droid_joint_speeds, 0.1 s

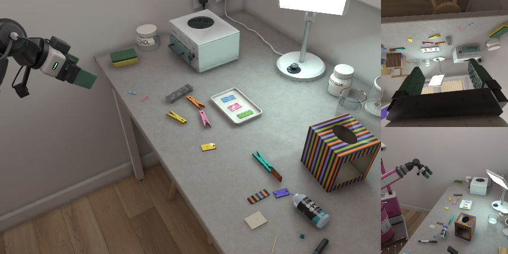R joints -84 112 23 23 -21 -74 -152, 69 643 241, 41 55 -73, -81 58 -2, 94. Camera 541 66 690, -24 69 -69, 96 28 -6

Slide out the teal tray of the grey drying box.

[-0.01, 0.00, 0.002, 0.002, -0.01, -0.01, 0.00, 0.00]
